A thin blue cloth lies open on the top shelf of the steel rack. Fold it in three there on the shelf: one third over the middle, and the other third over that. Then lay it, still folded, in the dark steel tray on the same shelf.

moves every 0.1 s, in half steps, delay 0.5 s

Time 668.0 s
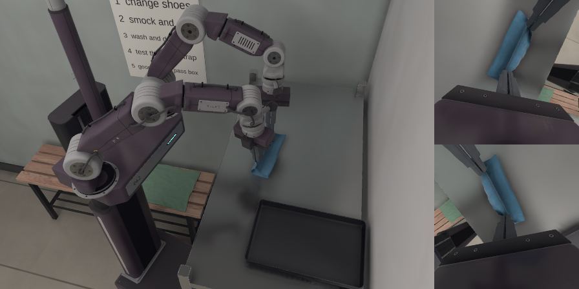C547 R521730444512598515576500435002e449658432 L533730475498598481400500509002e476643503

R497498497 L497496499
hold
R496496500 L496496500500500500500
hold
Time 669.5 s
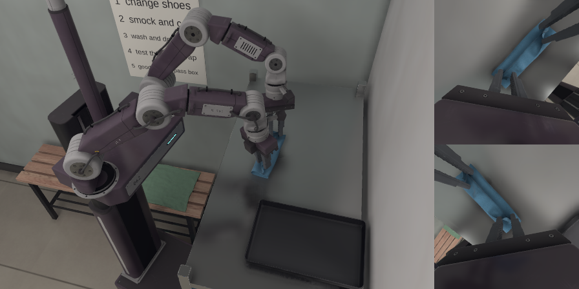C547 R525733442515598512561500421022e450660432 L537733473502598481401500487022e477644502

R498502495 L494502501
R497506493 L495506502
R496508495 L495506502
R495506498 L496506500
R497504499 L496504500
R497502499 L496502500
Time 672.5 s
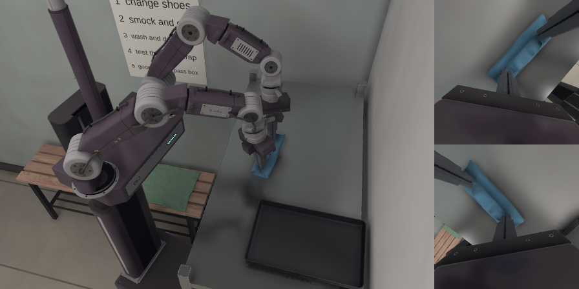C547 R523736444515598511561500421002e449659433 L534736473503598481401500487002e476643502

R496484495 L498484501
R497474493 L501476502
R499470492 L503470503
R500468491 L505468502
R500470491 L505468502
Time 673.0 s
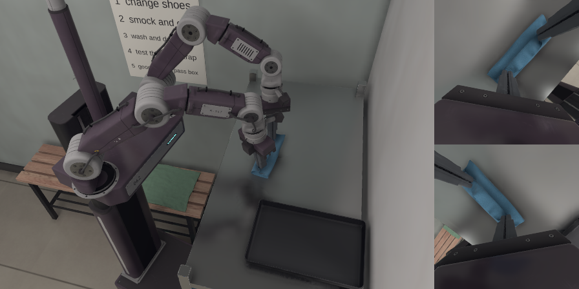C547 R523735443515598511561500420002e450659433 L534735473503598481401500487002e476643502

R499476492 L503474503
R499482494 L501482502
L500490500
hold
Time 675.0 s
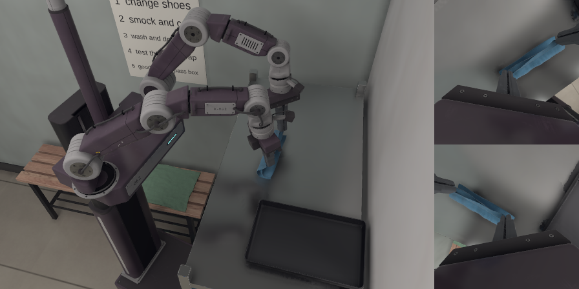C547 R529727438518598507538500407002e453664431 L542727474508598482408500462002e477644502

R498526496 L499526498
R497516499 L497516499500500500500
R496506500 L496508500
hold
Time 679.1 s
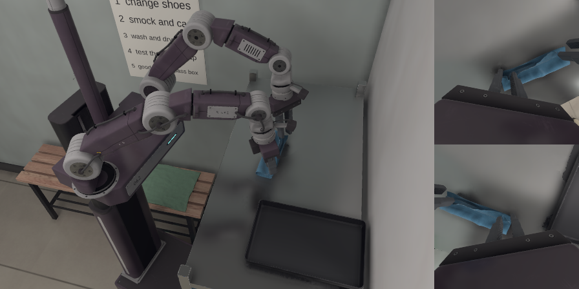C547 R531732436518598504522500402022e454666432 L546732473510598484415499447022e480646501

hold
R497498497
R496498500500500500486 L495500498500500500486
R489502509500498500500 L486502498502502499500
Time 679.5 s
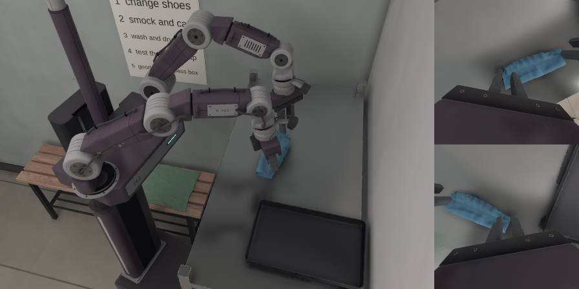C547 R531728435518598504522500402022e454666431 L546728474510598484415500447022e479646501

R483508521501494502500 L476506495503506501500
R479516531499490503500 L464514494503508501500
R477524537498490505500 L459522492503510503500
R482528528499494503500 L469530494
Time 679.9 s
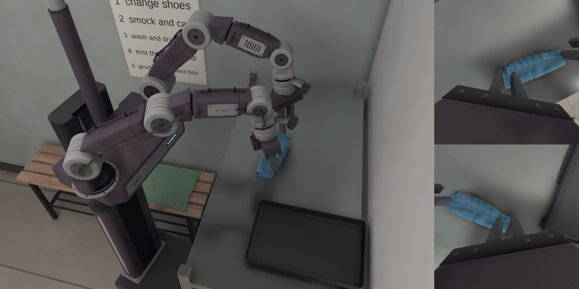C547 R531728435518598504522500402022e454667431 L546728473510598484415500447022e479646501

R487532515 L482530495503502501500
R493526505500498500500 L490524498
R495516502 L493516499
R492506501 L491508500
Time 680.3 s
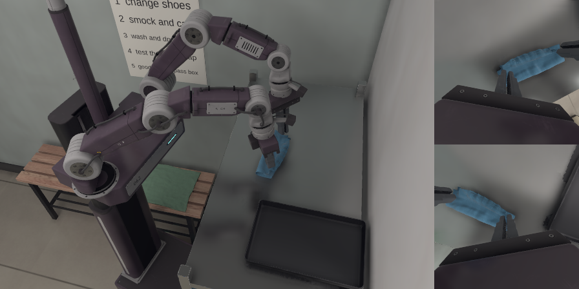C547 R528731440516599504526500404005e453664434 L541731473508599485413500450005e477644500

R488500503500500500497 L487502501500500500497
R485498505 L483498505
R484496503 L481496506499500498507
R484498503500500500507 L485496505
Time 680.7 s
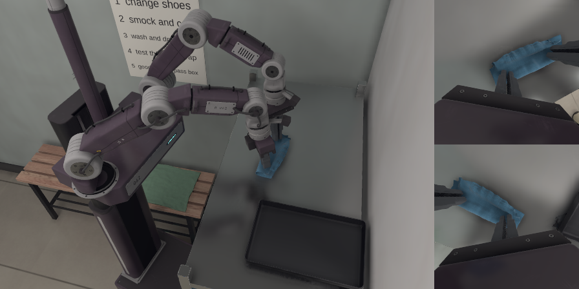C547 R527737444515599504529500404005e453664435 L538737472507599487412500452005e477644499

R486498502 L488498503
L492498501
hold
hold
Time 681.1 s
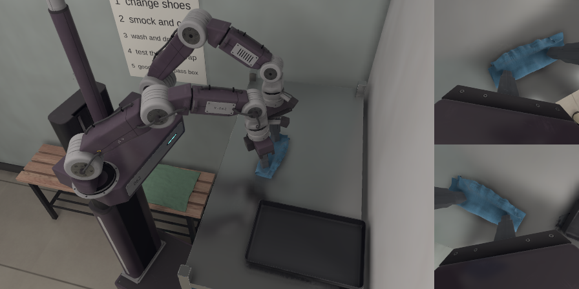C547 R525738444515599504529500404000e451661436 L536738473507599487412500452000e475643500

hold
hold
R496498500
hold
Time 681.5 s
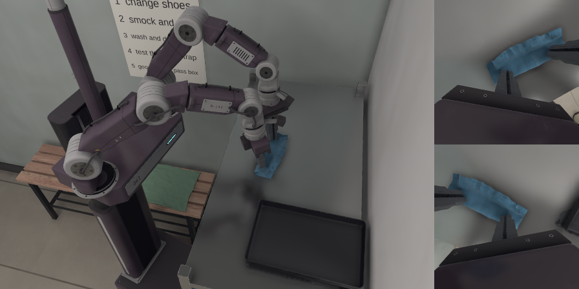C547 R523737445515599504529500404004e450660436 L534737473508599486412500452005e474642500

hold
R497490499502504499500 L497494499
R497482497502510499530 L496486500500500500540
R498476495502518499500 L495474502500498500540
R498474490502526499500 L491466509500496500540
R497476488503532501500 L489460520500492500528
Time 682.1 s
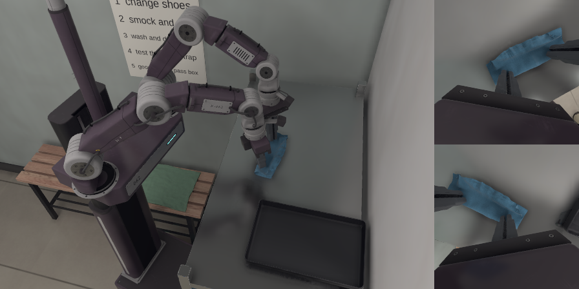C547 R523737445515599504529500404004e450660436 L534737473508599486412500452005e474642500

R497480488503534501500 L486456528497488499500
R496484486503534501500 L483454536497484499500
R498486486504534498500 L482454539497482499500
R498488486504534498500 L482454539499482498500
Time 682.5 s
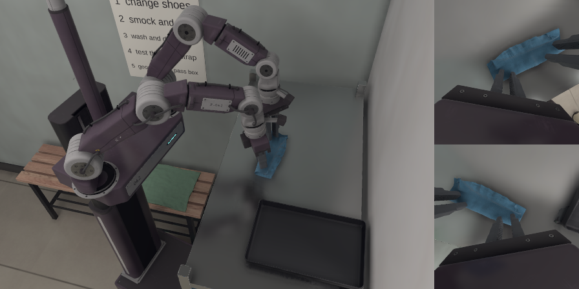C547 R523733444516599504516501401034e449659436 L534733474508599486413500451045e472641501

R495490485504534498500 L482454539499482498500
R496490482502532499500 L482456539499482498500
R496492482502530499500 L484460533497484499500
R498496486500524500500 L487470525499488498500
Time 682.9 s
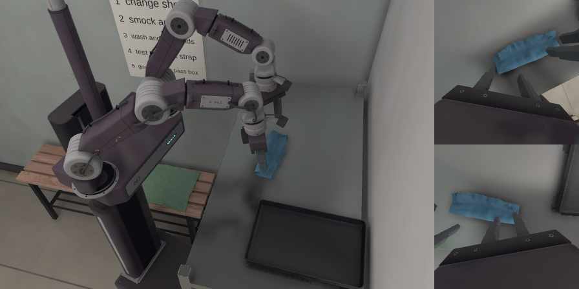C547 R524730441516599502491503400034e449659435 L532724482510598485419500442060e465637506

R498498490500514500500 L492478517499492498500
R498500495500506500500 L494490507
L496496502
L496498500
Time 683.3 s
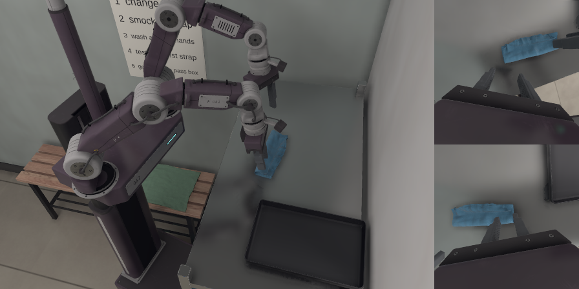C547 R524728439517599500471505404034e448658434 L529716489513598485426500433060e458634509

hold
hold
R496506500
R496516500
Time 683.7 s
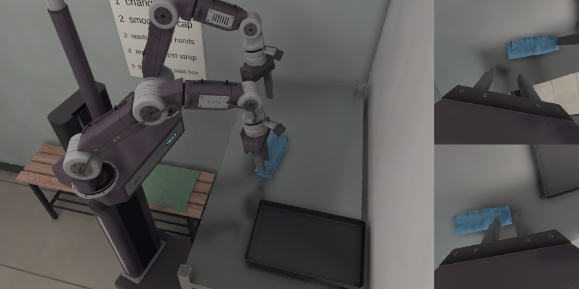C547 R524728437516599499462505408034e449658434 L528712492515598485429500429060e456633510

R496526500
R497532499
R497534499
R495530498
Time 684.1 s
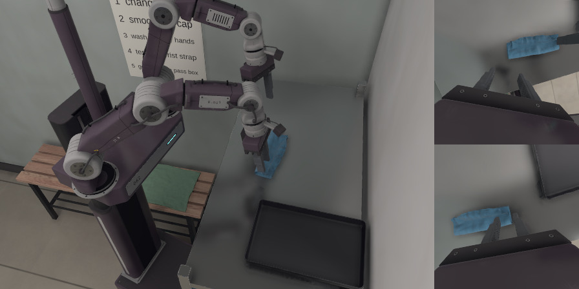C547 R524729437516599499462505408034e449658434 L528712492515598485429500429060e456633510

R496522500
R496514500
R498506505
R501500508500500500489
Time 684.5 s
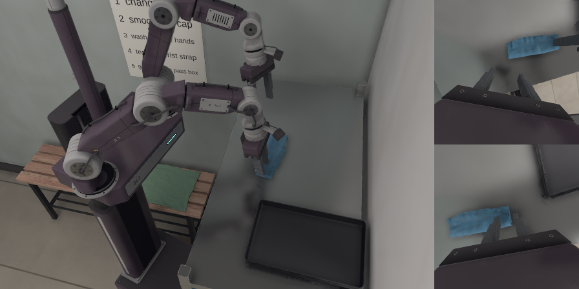C547 R524735437516599499462505408034e449659434 L528712492515598485429500429060e456633510

R502500510
R501500508500500500477
R501500506
R500500504500500500494
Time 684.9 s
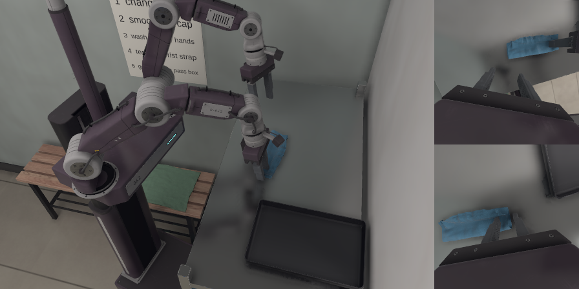C547 R523739437516599499462505408034e450660434 L528712492515598485429500429060e456633510

R501500506502500499494
R498500505
R497500503
hold
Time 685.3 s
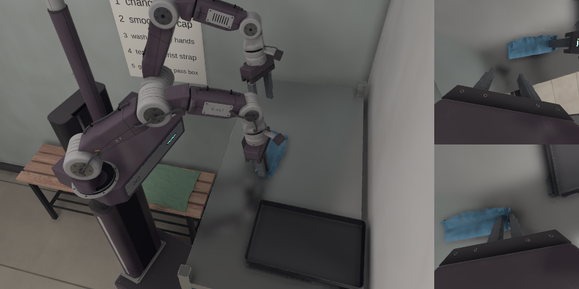C547 R525739439516599498462505408011e451661435 L528712492515598485429500429060e456633510

hold
hold
R497486497502504499500
R497470497504508498500
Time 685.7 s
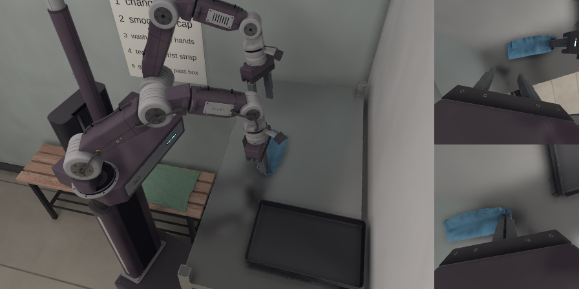C547 R525739440516599499462506408003e451661435 L528712492515598485429500429060e456633510

R497446493508516494500
R495428489514522492500
R495418483517526490500
R497420477519528489500
R499426472518530487500
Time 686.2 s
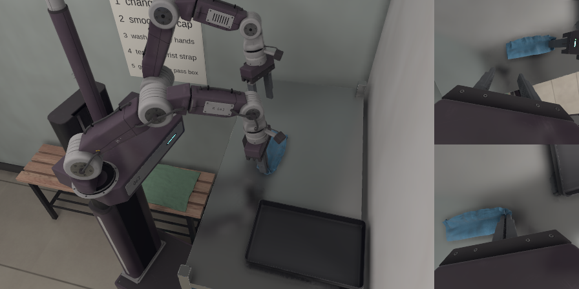C547 R525738440516599500460506408003e450661435 L528712492515598485429500429060e456633510

R500430471518530486500
R501434473517528484500
R500436471517528484500
R501440467517528484500
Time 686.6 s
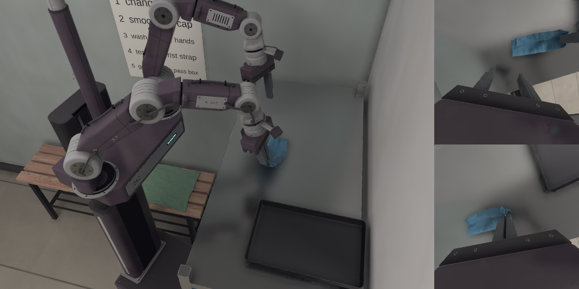C547 R525723438523597506447518417003e445653431 L528712492515598485429500429060e455633510

R503444463514530483500
R508448459512530482500
R513454455512530482500
R518460451510530483500
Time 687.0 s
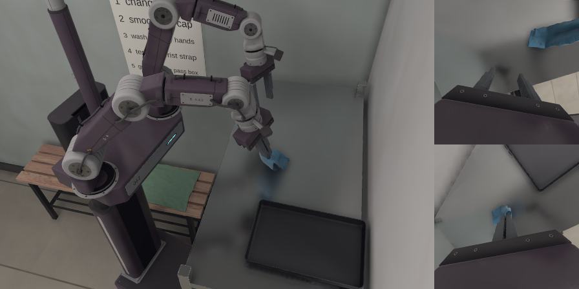C547 R526707431537592513432536436003e437646427 L528712492515598485429500429060e456633510

R521466445508532483500
R527474438507532482500
R532482433505532482500
R536486427503534483500
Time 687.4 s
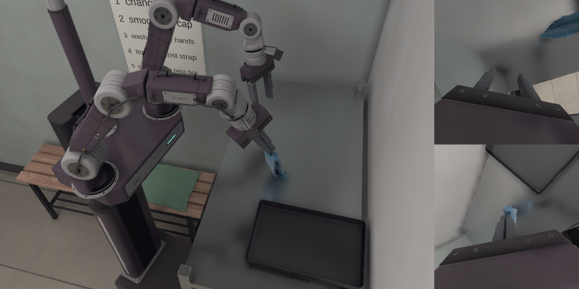C547 R528697424549586513427549453003e430642424 L528712492515598485429500429060e456633510

R537490425503534483500
R538492424502534484500
R538492424499534483500
R540492423499534483500
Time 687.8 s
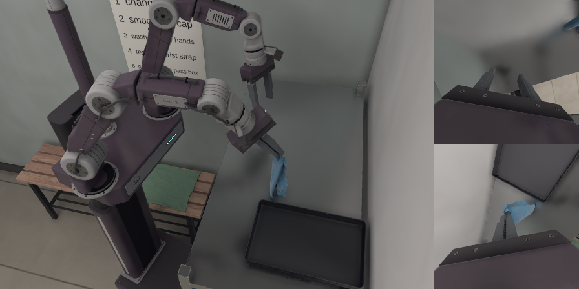C547 R534691410563578504425562476003e429641422 L528712492515598485429500429060e456633510

R539492426499534483500
R539492426497534484500
R537492431497532484500
R532492440495528485500
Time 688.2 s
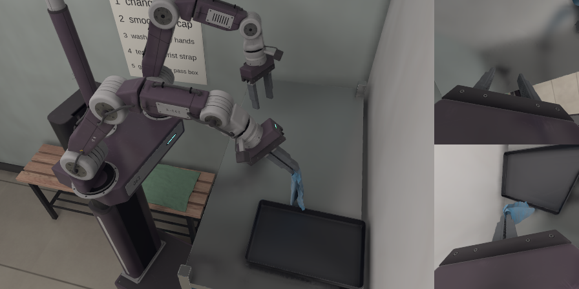C547 R542690396570571491428569494003e433644419 L528712492515598485429500429060e456633510

R525494452495522489500
R516496467497514493500
R509496481498510495500
R500496491
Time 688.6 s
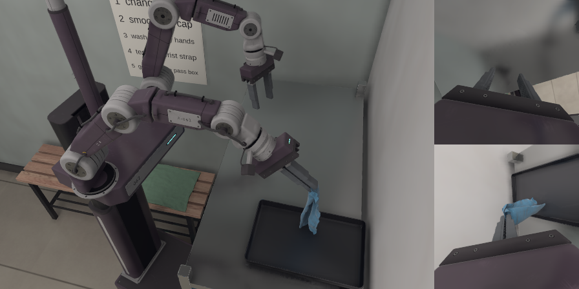C547 R550688381573563473437577510002e440651416 L528712492515598485429500429060e455633510

R497498499
hold
hold
hold
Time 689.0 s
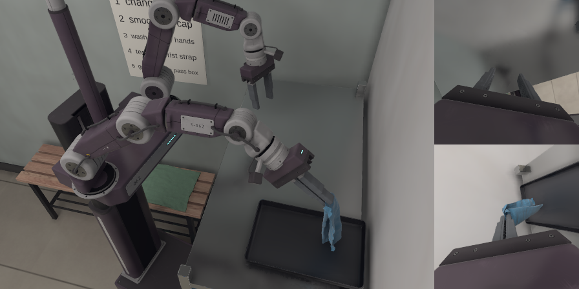C547 R556688371572558462444581517002e445656415 L528712492515598485429500429060e455633510

hold
hold
R498498501
hold
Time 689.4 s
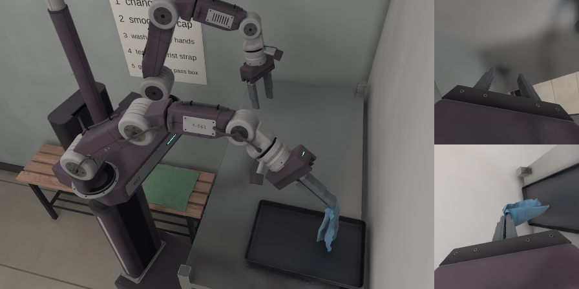C547 R556688371572557461445582517002e445657415 L528712492515598485429500429060e455633510

hold
hold
hold
hold
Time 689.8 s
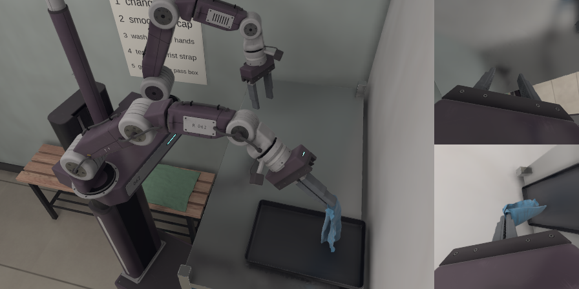C547 R556688371572557461445582517002e446657415 L528712492515598485429500429060e456633510

hold
hold
R499506498499500498500
R505514498
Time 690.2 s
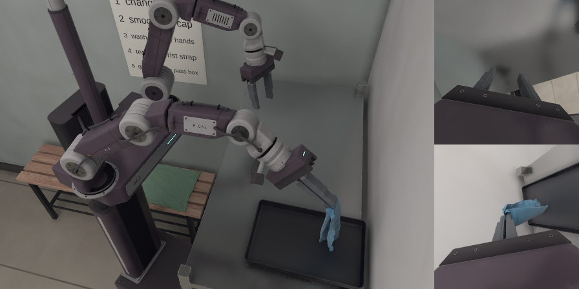C547 R556688371572557461445582517002e446657415 L528712492515598485429500429060e455633510

R505530498499498498500
R502542499
R478548505502498505500
R456546515505498511500
R439544520505498515500
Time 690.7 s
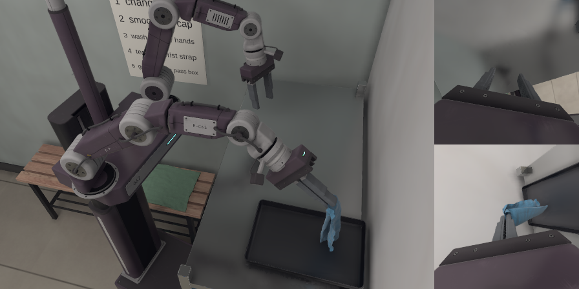C547 R557689371573556461446582517002e446658415 L528712492515598485429500429060e455633510

R431544522505500517500
R429548523506500519500
R431552522507500521500
R436556519506500524500
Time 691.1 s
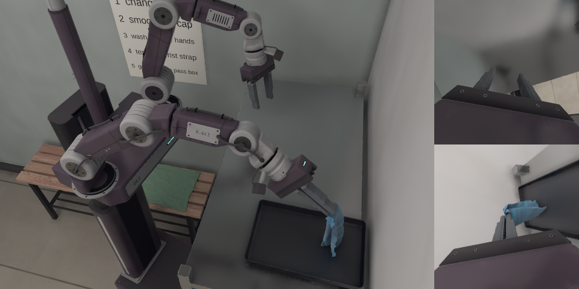C547 R554699372571559462443580517002e444654415 L528712492515598485429500429060e455633510

R442560517506500524500
R447564515507500521500
R449564514506502519500
R454560514505502517500
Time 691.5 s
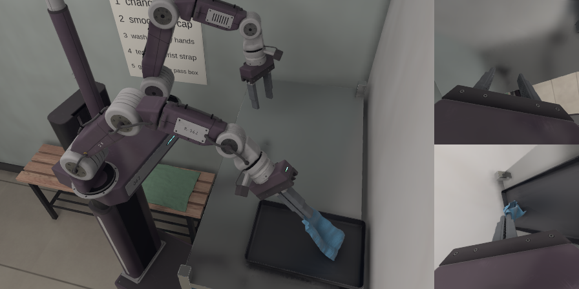C547 R540709376564569465433572520002e437648417 L528712492515598485429500429060e456633510

R458556514505500515500
R465550511504500514500
R472542506503500512500
R482530504
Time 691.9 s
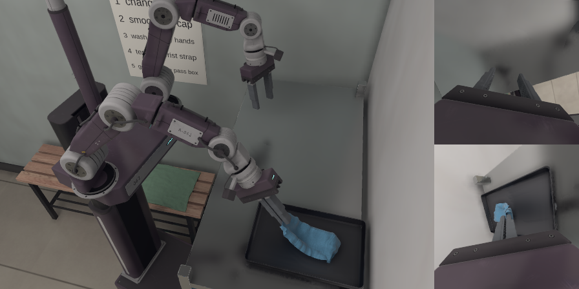C547 R531721379554578468424561522002e436647418 L528712492515598485429500429060e456633510

R487516501502500504500
R492506501
hold
hold
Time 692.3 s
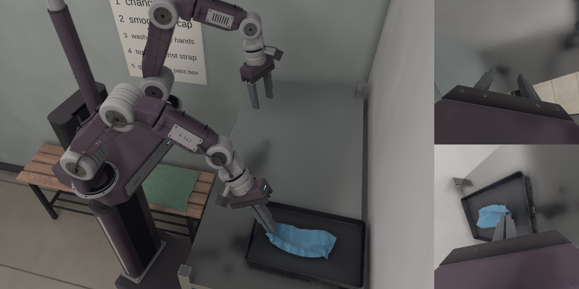C547 R523732382545584470418552524002e437648418 L528712492515598485429500429060e456633510

hold
R504486498499500498500
R509470496499500494500
R519448494498500490500
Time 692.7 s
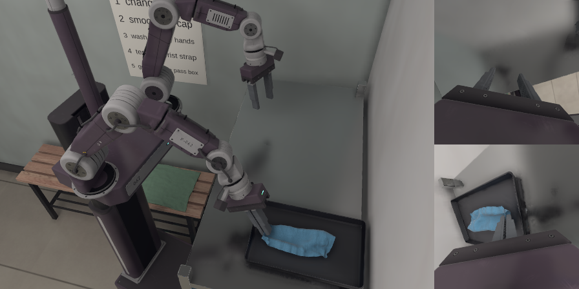C547 R521736382543586471417550525002e437648417 L528712492515598485429500429060e456633510

R526432490496500486500
R533424490495500485500
R538422487495500483500
R543424488494500481500
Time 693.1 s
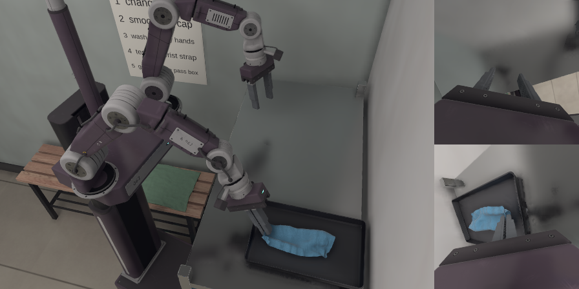C547 R522733382544585471418551524002e437647418 L528712492515598485429500429060e456633510

R548424485493500479500
R552426484495500478500
R554430483494500476500
R556436484494500476500
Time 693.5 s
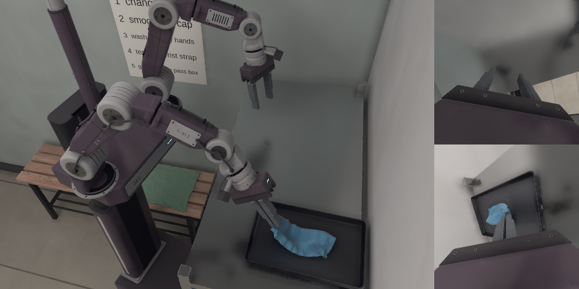C547 R530718380553579468424560523002e435646418 L528712492515598485429500429060e456633510

R558442483492500477500
R562446481492500477500
R564452481492500477500
R562462481494500476500
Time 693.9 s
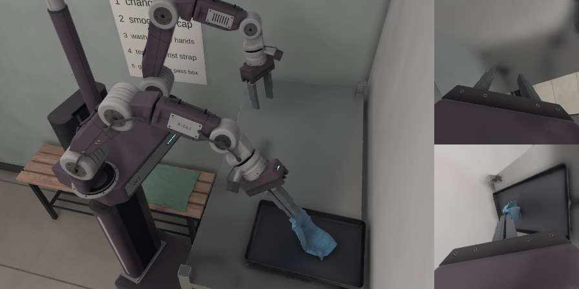C547 R541703376564569465434572520002e436647418 L528712492515598485429500429060e456633510

R559470480494500476500
R549480483494500481500
R538488487495500485500
R523492492497500488500
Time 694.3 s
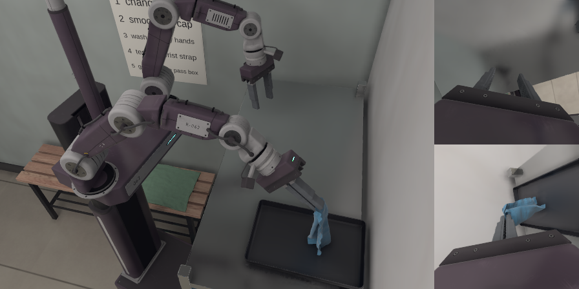C547 R554692373573556462445582516002e442653416 L528712492515598485429500429060e455633510

R511494495497500493500
R503496497
hold
hold
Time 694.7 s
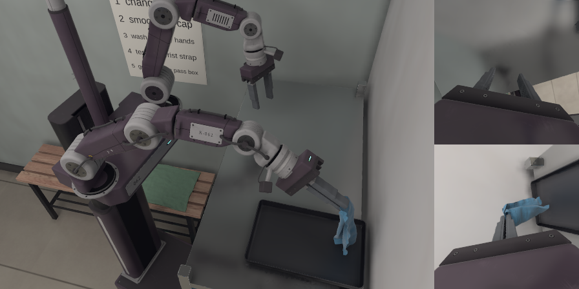C547 R566688369580544460458590513002e449662414 L528712492515598485429500429060e455633510

hold
hold
hold
hold
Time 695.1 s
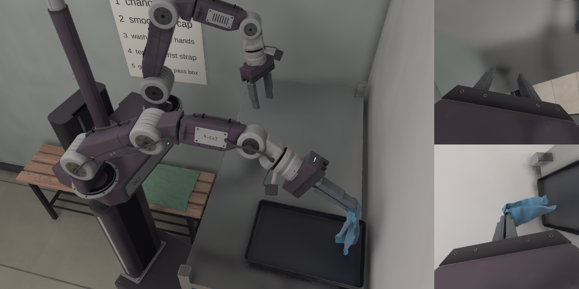C547 R567688369581542459459591512002e450664414 L528712492515598485429500429060e455633510

hold
hold
hold
hold
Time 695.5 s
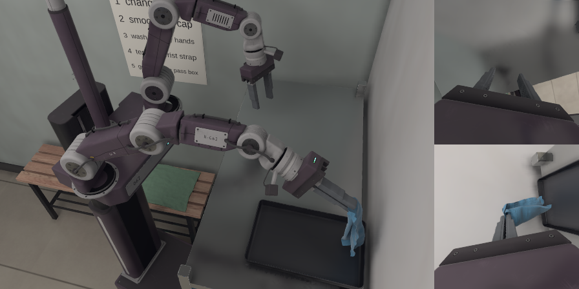C547 R567688368581542459459591512002e451664414 L528712492515598485429500429060e455633510

hold
hold
hold
hold
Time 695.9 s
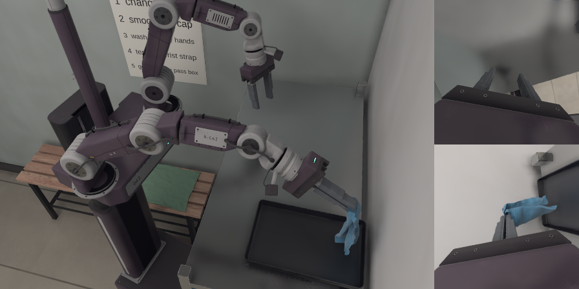C547 R567688368581542459459591512002e450664414 L528712492515598485429500429060e455633510

hold
hold
R494500492
R490502483
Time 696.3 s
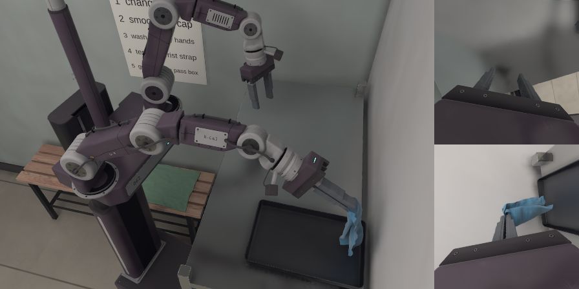C547 R567688368581542459459591512002e450664414 L528712492515598485429500429060e455633510

R486508469
R481512458
R479518461
R479524477501500502500
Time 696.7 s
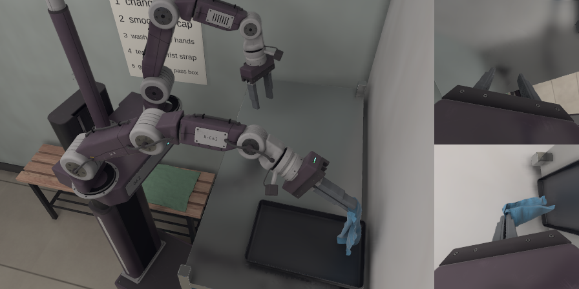C547 R567688368581542459459591512002e450664413 L528712492515598485429500429060e455633510

R482526504502500504500
R485524524502500505500
R483522536501502508500
R480518539502504510500
